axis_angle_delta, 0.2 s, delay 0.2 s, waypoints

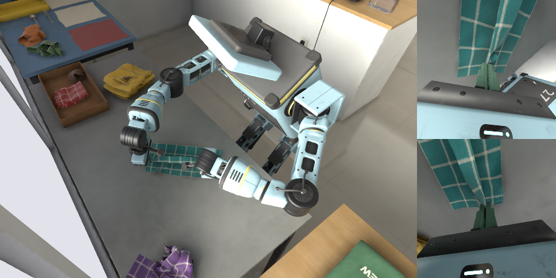R 629 -69 40, -17 -17 -97, 62 74 -24, 2. L 429 95 37, -36 -41 -84, -54 -64 54, 2. Base. Camera 809 620 954, -37 -53 -76, -82 58 0

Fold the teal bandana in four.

right position: 0.0 -0.1 -0.5; rotation: 0.59 0.79 0.15 0.3; gripper: 0.2
left position: -0.1 0.0 -0.5; rotation: -0.83 0.55 0.02 0.7; gripper: 0.3
base: 0.0 0.0 0.0
